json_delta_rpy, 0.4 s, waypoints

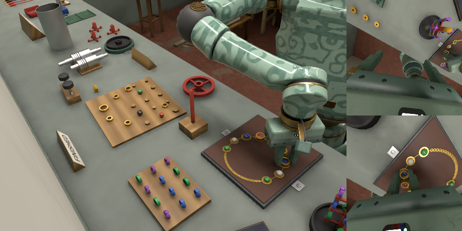R 451 -22 895, 1 0 -100, 62 -78 0, 23. L 457 242 1087, 0 0 -100, 0 -100 0, 110. Base. Camera 944 49 1450, -58 -47 -66, -57 82 -8

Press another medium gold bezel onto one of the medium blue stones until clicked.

{"right": {"position": {"x": -0.3, "y": -0.4, "z": -11.7}, "rotation": {"roll": -0.1, "pitch": 0.2, "yaw": 0.0}, "grip": 0.00}, "left": {"position": {"x": -0.3, "y": -0.2, "z": 0.2}}}
